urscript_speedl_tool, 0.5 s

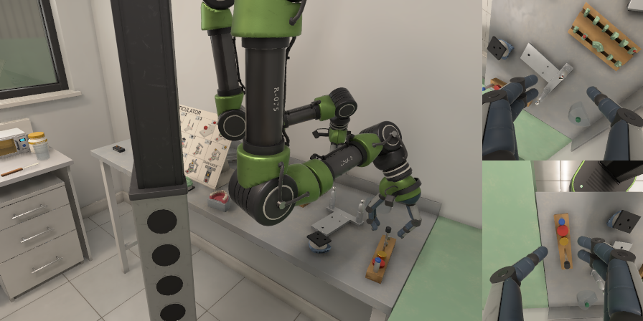R 379 488 666, -3 100 1, -81 -3 58, 45, tips 0 -31 145, 12 30 147, -12 30 147. L 326 476 994, -5 97 -22, 26 22 94, 74, tips 0 46 146, 12 -45 147, -12 -45 147. Base. Camera 639, 0 41 91, 100 0 0

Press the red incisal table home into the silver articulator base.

speedl(in_tool([0.000, 0.000, 0.002, 0.00, 0.00, 0.00]), a=5) # right
rq_move(165) # right
set_thumb([0.000, 0.000, 0.000]) # right
set_index([0.000, 0.000, 0.000]) # right
set_middle([0.000, 0.000, 0.000]) # right
speedl(in_tool([0.125, 0.090, -0.229, -0.28, 0.05, 0.36]), a=5) # left
rq_move(106) # left
set_thumb([0.000, 0.000, 0.000]) # left
set_index([0.000, 0.000, 0.000]) # left
set_middle([0.000, 0.000, 0.000]) # left
set_base([0.000, 0.000, 0.000])
